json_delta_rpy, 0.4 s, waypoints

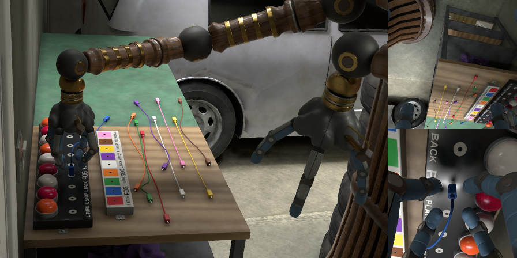R 848 -172 79, -1 0 -100, 82 -57 0, 47, tips 0 -34 179, 34 0 179, 0 33 179, -34 0 179. L 395 368 322, 5 -20 -98, 53 83 -15, 195, tips 0 110 179, 110 0 179, 0 -110 179, -110 0 179. Base. Camera 892 1336 885, -23 -88 -42, -97 21 10

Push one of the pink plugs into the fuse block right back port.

{"right": {"position": {"x": -21.6, "y": -5.7, "z": 40.0}, "rotation": {"roll": 6.8, "pitch": 0.5, "yaw": -1.3}, "thumb": {"thumb_x": 0.0, "thumb_y": -0.1, "thumb_z": 0.0}, "index": {"index_x": 0.1, "index_y": 0.0, "index_z": 0.2}, "middle": {"middle_x": 0.0, "middle_y": -0.4, "middle_z": 0.0}, "ring": {"ring_x": -0.3, "ring_y": 0.0, "ring_z": 0.0}}, "left": {"position": {"x": -0.3, "y": -0.6, "z": 0.2}, "rotation": {"roll": 0.3, "pitch": -0.3, "yaw": 0.0}}, "base": {"forward": 0.2, "left": -0.1, "turn_left": 0.0}}
